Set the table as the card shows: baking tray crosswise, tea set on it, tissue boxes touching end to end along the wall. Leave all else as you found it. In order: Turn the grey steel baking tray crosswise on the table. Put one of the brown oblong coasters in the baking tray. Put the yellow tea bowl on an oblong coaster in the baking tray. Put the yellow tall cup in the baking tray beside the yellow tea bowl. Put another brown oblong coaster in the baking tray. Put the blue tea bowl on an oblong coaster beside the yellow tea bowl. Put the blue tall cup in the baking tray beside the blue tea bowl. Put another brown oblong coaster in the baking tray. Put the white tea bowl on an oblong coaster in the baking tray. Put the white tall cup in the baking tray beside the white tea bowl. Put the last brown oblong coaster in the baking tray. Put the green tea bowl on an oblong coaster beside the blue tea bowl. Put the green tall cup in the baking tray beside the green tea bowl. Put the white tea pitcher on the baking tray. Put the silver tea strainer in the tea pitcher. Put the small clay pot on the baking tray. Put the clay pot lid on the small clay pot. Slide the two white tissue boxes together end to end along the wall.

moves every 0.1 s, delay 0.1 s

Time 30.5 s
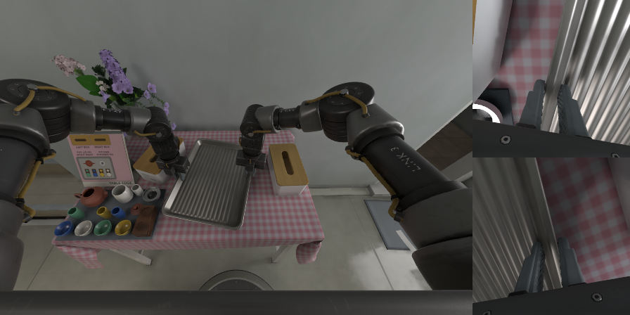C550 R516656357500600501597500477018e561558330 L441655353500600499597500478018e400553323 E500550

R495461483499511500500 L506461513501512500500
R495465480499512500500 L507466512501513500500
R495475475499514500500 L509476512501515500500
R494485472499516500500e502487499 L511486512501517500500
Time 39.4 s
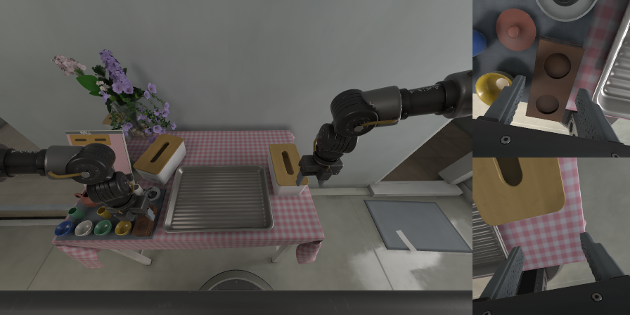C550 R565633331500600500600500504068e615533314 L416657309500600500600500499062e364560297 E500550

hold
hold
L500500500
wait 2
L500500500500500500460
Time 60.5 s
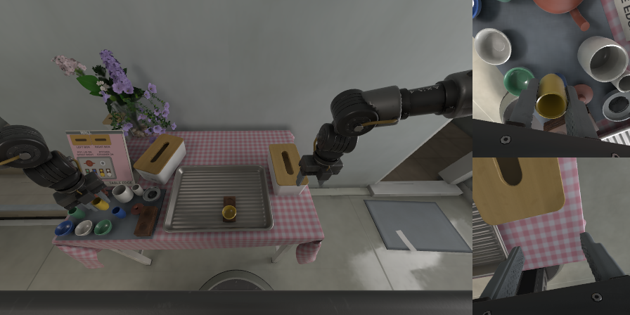C550 R565633331500600500600500504068e616533314 L384644317500600501567500574031e349551273 E500550

L554500506500510500500
L557503506500510500500
L558504506500509499500
L557504507500509499500e538502546
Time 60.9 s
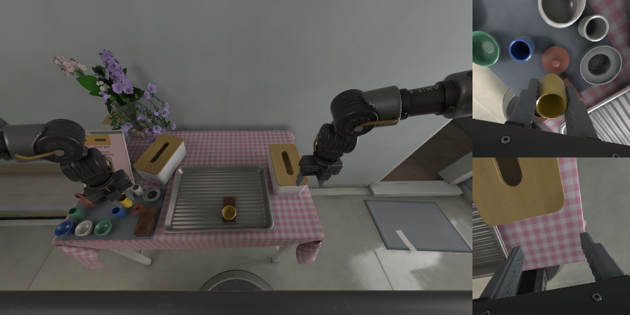C550 R565633331500600500600500504068e615533314 L406644319499600500577500564031e357549289 E500550

L558504507500510500500e541501546
L557504507500510500500e547502544
L558504506500510500500e549502541
L558504506500510499500
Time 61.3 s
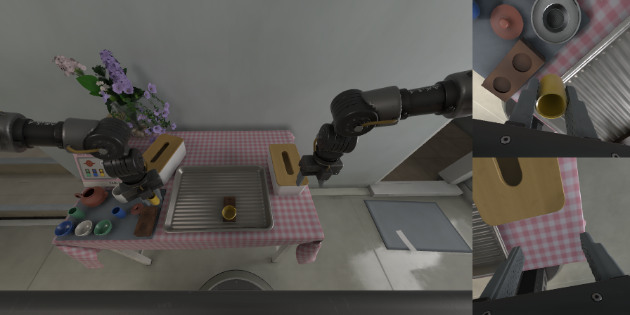C550 R565633331500600500600500504068e615533314 L429646322500600500585500553031e374550308 E500550

L558504506500510499500
L557504507500510500500
L557504507500510500500
L557504507500509500500
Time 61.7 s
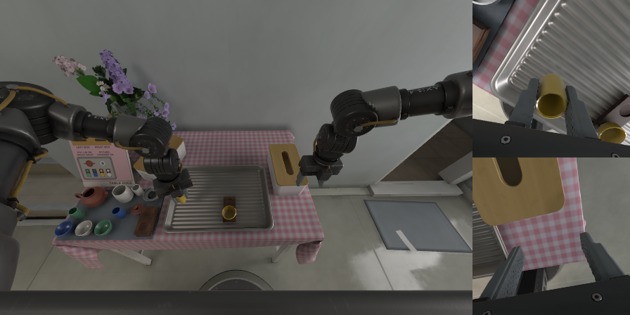C550 R565633331500600500600500504068e615533314 L453648325500600500592500540031e396553322 E500550

L557503507500509499500e556503517
L557503506500510499500e558502514
L557504506501510500500
L556504506501509500500
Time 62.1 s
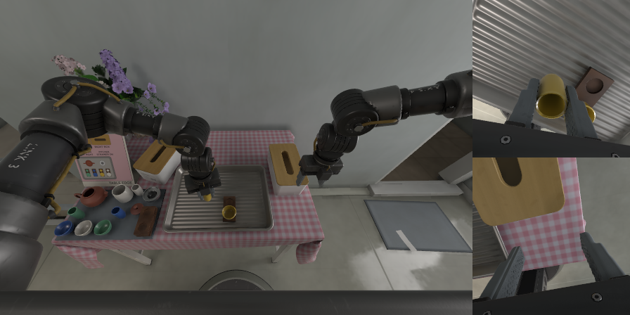C550 R565632331500600500600500504068e615533314 L476649327500600499596500527031e419554329 E500550

L546503505500508500500
L533501504500506499500
L517500502
hold
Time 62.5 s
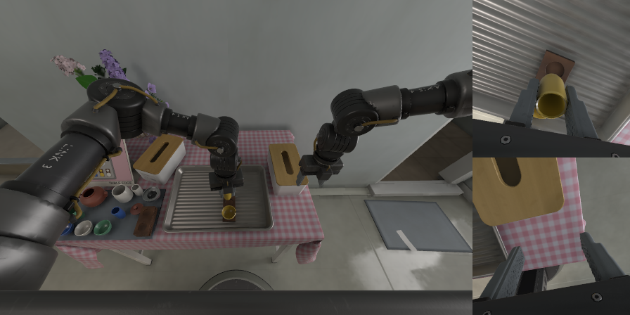C550 R565632331500600500600500504068e615533314 L493651329500600500598500517031e438556330 E500550

L500500500
hold
L500500500
L500503500
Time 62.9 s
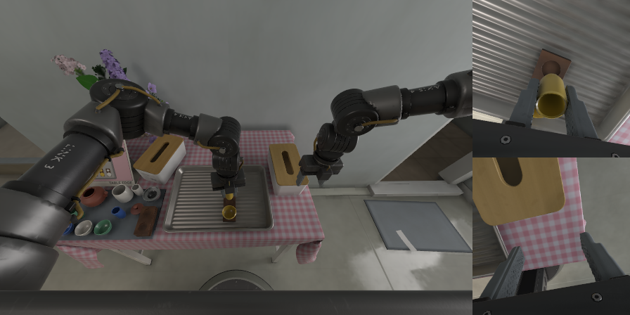C550 R565632331500600500600500504068e615533314 L494651329500600500598500517031e439556330 E500550

L499508500
L499514500
L499520500
L500522500
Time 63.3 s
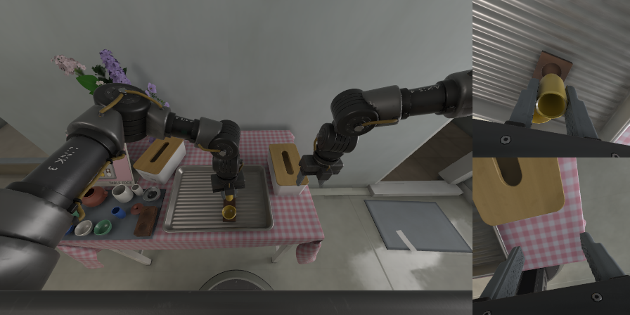C550 R565632331500600500600500504068e615533314 L494655330500600500598500518031e439558330 E500550

L500518500
L500512500
L500508500
L500504500
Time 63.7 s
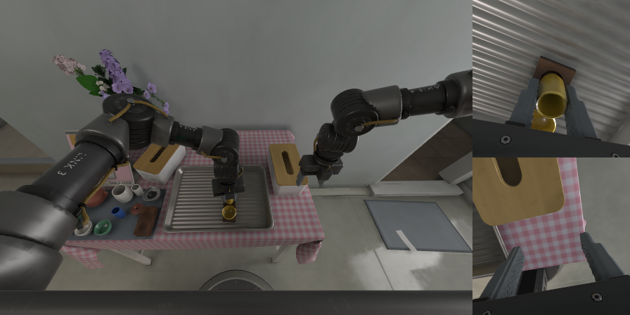C550 R565632331500600500600500504068e615533314 L494662330500600500598500517031e440564330 E500550

L500502500
hold
hold
hold
L500499499500500500540
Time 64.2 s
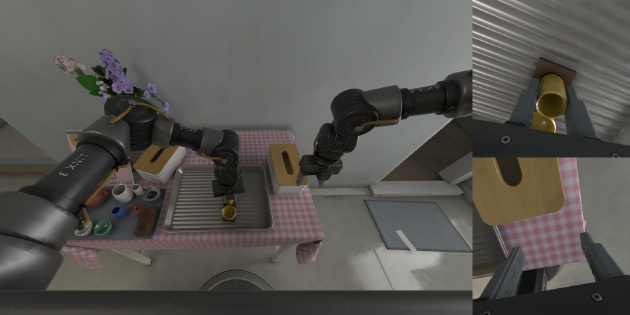C550 R565632331500600500600500504068e615533314 L494663330500600500598500517031e440565329 E500550

hold
hold
hold
hold
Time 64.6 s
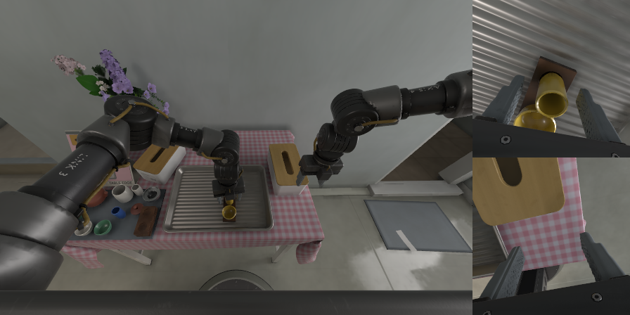C550 R565632331500600500600500504068e615533314 L494662329500600500598500517071e440565330 E500550

hold
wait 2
L499491500
L497481500
L492472498e492476503
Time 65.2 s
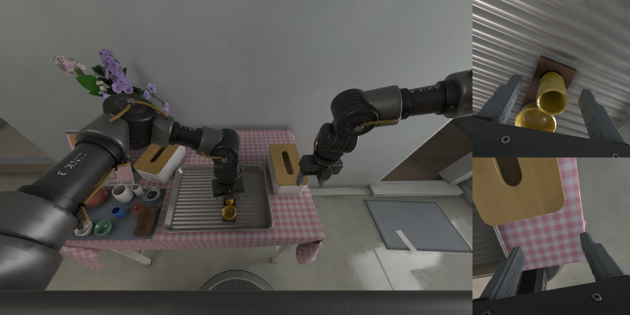C550 R565632331500600500600500504068e615533314 L494660329500600500598500517071e440564329 E500550

L485469495500501500500e483474502
L472474492500502500500e472478501
L460482490500503500500
L450492487500503500500
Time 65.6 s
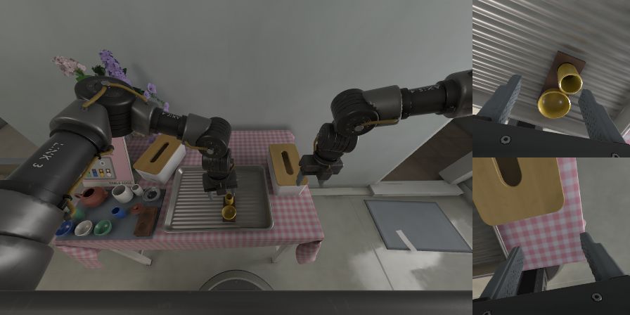C550 R565633331500600500600500504068e615533314 L485649327500600501599500516071e433554330 E500550

L445496486499504500500
L443499485499504501500
L443499485500504501500
L443499485500504500500
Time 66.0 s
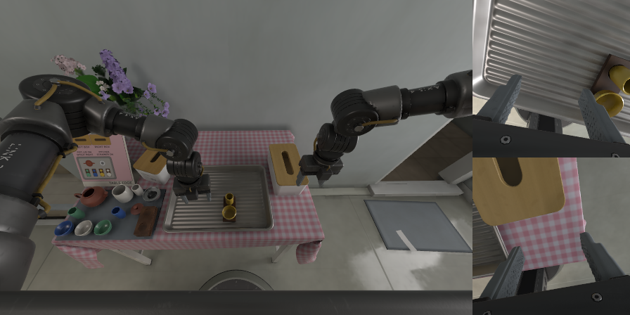C550 R565632331500600500600500504068e616533314 L463648321500600500599500510071e412552327 E500550

L443499485500504500500e443497476
L442500484499503500500e445495472
L442499485500503500500
L442499485500504500500
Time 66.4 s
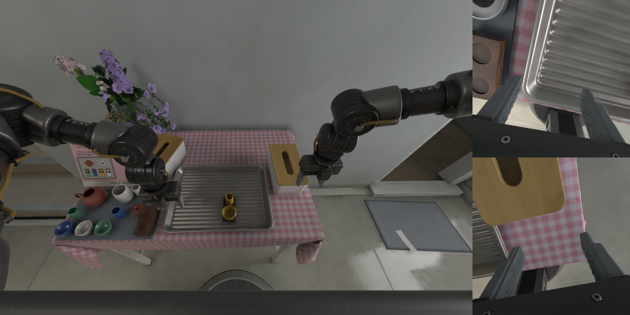C550 R565632331500600500600500504068e616533314 L440647315500600500600500505071e389551318 E500550

L445499485500504501500
L454499487499503501500
L467499491
L482500495500501500500
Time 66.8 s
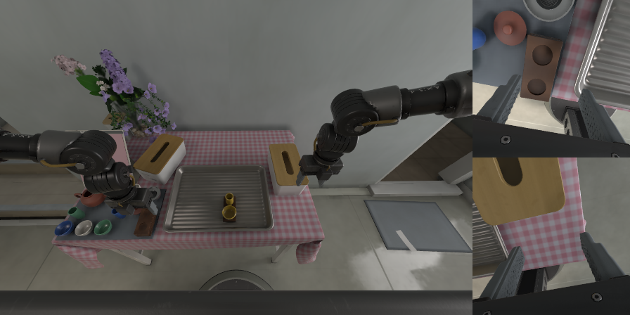C550 R565632331500600500600500504068e616533314 L419647310500600500600500500071e368551301 E500550

hold
hold
hold
hold
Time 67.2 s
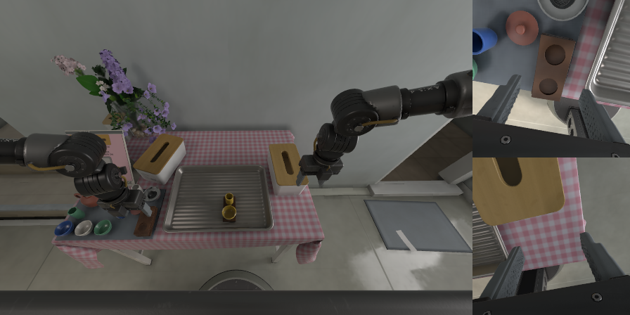C550 R565632331500600500600500504068e615533314 L416647309500600500600500500071e363551296 E500550

L500506500500499500500
L500512500
L500520500500498500500
L500525500500498500500e504513504
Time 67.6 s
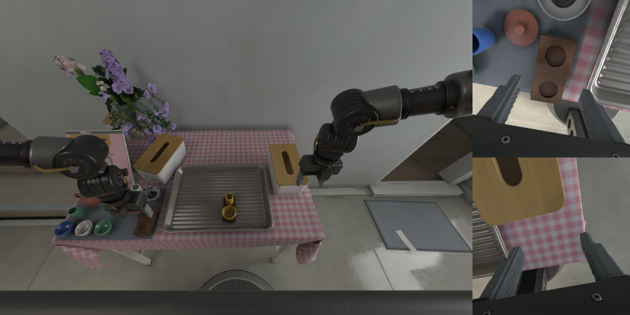C550 R565632331500600500600500504068e615533314 L416650309500600500600500501071e363553297 E500550

L499525499500498500500
L499521500
L500516500
L501510500
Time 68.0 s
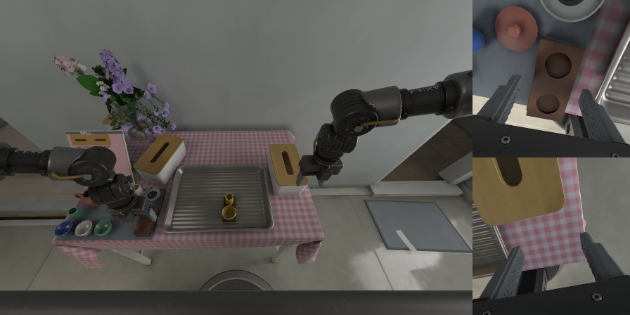C550 R565633331500600500600500504068e615533314 L416660309500600500600500503071e365558298 E500550

L500505500
L500502500
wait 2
L500499500500500500460
L500499500500500500460
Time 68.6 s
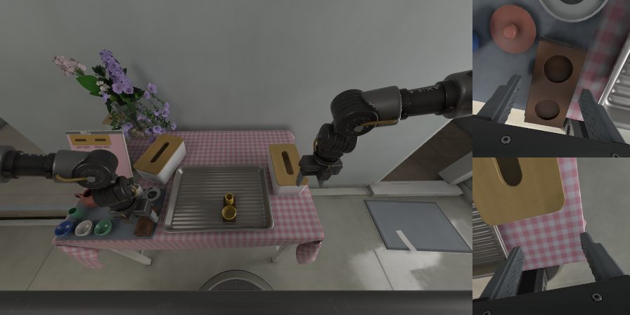C550 R565633331500600500600500504068e615533314 L416662309500600500600500503071e365561298 E500550

L500500500500500500460
L500500500500500500460
L500500500500500500490
L500500500500500500490
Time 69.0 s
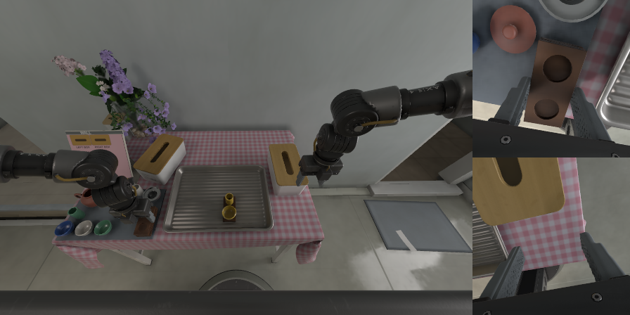C550 R565633331500600500600500504068e615533314 L416662309500600500600500503049e365560298 E500550

L500500500500500500490
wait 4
L501491500
L503482501
L511476503
L522478505
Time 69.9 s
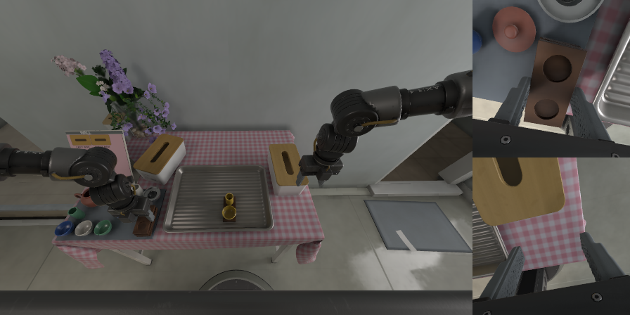C550 R565633331500600500600500504068e616533314 L417659309500600500600500503049e365558298 E500550

L536487508
L547498511e545500539
L554505513e554505541
L557507513500501500500e556506538
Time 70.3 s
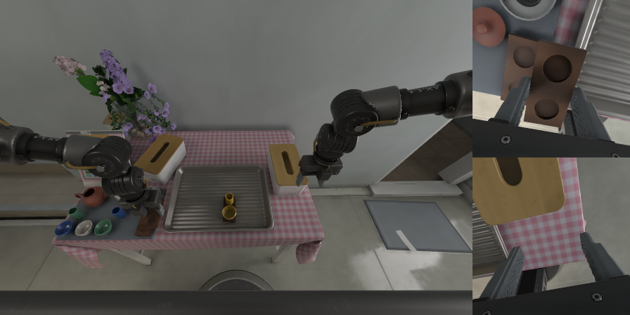C550 R565633331500600500600500504068e616533314 L430653312500600500600500503049e376556309 E500550

L557508513
L558508513
L557508514
L555508514
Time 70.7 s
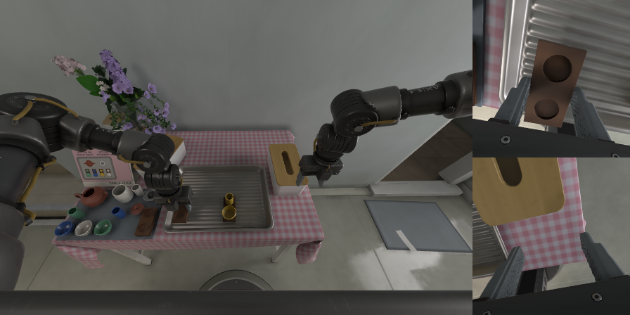C550 R565633331500600500600500504068e615533314 L453656318500600500600500502049e400559323 E500550

L546507511
L534505507
L518502504
hold
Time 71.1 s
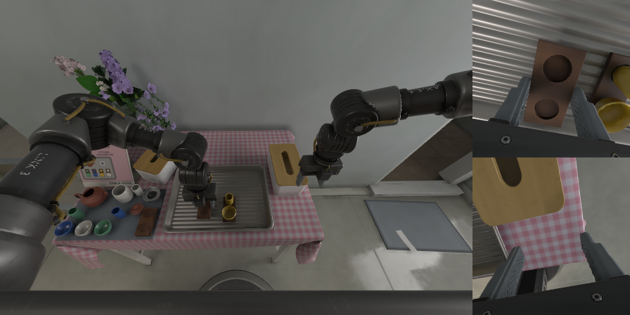C550 R565633331500600500600500504068e615533314 L472659322500600500600500502049e418563328 E500550

hold
hold
L500500499500501500500
hold
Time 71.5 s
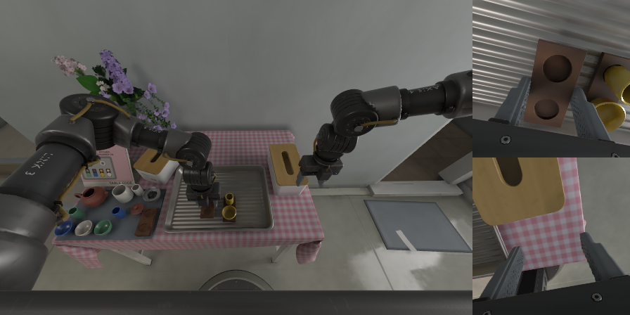C550 R565633331500600500600500504068e616533314 L474659323500600500600500502049e420563328 E500550

hold
L499506500e502502500
L499513500e503505500
L500518500e502511499
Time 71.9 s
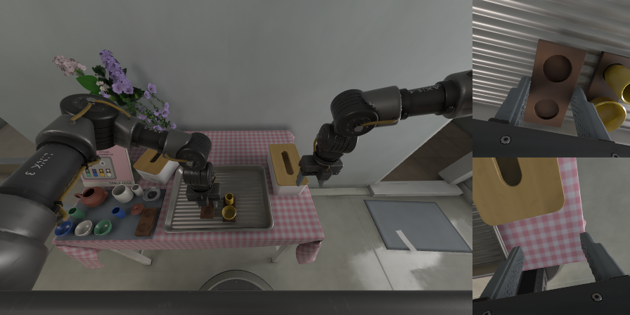C550 R565633331500600500600500504068e615533314 L473660323500600500600500501049e420563329 E500550

L500517500
L500514500
L500509500
hold
